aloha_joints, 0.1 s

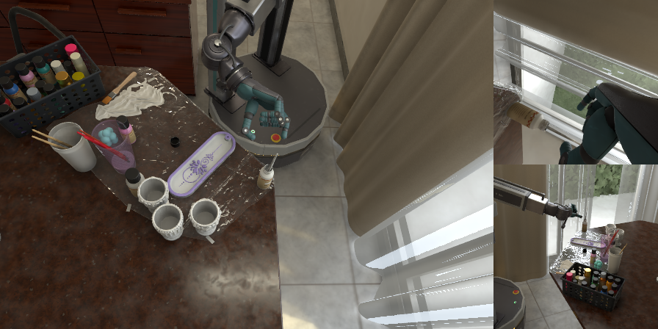R joints 78 76 86 -104 74 2, 372 -569 921, 71 -60 -36, 64 77 -2, 36, tips 15 10 115, 15 86 116, 7 36 86, -9 31 79, -18 32 70. Torso joints 649. Camera 581 -945 1587, -26 38 -89, 72 69 9
[1.362, 1.322, 0.086, -1.820, 1.285, 0.033, 0.39, 0.015, 0.010, 0.115, 0.015, 0.086, 0.116, 0.007, 0.036, 0.086, -0.009, 0.031, 0.079, -0.018, 0.032, 0.070, 0.649]

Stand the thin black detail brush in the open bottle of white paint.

[1.371, 1.374, 0.074, -1.925, 1.321, 0.173, 0.49, 0.015, 0.002, 0.122, 0.015, 0.090, 0.122, 0.007, 0.036, 0.087, -0.009, 0.031, 0.078, -0.017, 0.032, 0.071, 0.649]
